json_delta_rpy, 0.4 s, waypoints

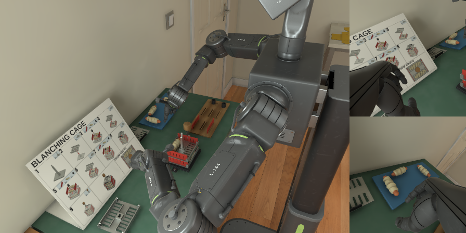R 546 -126 96, 24 21 -95, 47 -88 -7, 20, tips 12 17 104, 12 62 106, 6 36 62, -8 34 55, -18 33 50. L 448 203 132, 7 -36 -93, -97 17 -14, 19, tips 14 -18 91, 14 -61 92, 5 -37 62, -8 -34 55, -18 -33 50. Base. Camera 15 759 855, 38 -71 -59, -90 -44 -5

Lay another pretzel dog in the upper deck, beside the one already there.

{"right": {"position": {"x": 59.8, "y": -48.9, "z": -22.3}, "rotation": {"roll": 5.0, "pitch": 3.0, "yaw": -27.4}, "thumb": {"thumb_x": -0.1, "thumb_y": -0.1, "thumb_z": 0.0}, "index": {"index_x": -0.1, "index_y": -0.3, "index_z": 0.0}, "middle": {"middle_x": 0.0, "middle_y": 0.2, "middle_z": -0.6}, "ring": {"ring_x": 0.0, "ring_y": 0.0, "ring_z": 0.1}, "little": {"little_x": 0.1, "little_y": 0.0, "little_z": 0.1}}, "left": {"position": {"x": 0.4, "y": 0.5, "z": -0.1}, "thumb": {"thumb_x": -0.1, "thumb_y": 0.0, "thumb_z": 0.0}, "index": {"index_x": 0.0, "index_y": -0.1, "index_z": 0.1}, "middle": {"middle_x": 0.0, "middle_y": 0.0, "middle_z": 0.1}, "ring": {"ring_x": 0.0, "ring_y": -0.2, "ring_z": 0.1}, "little": {"little_x": 0.0, "little_y": -0.1, "little_z": -0.4}}, "base": {"forward": -0.1, "left": 0.1, "turn_left": 0.0}}
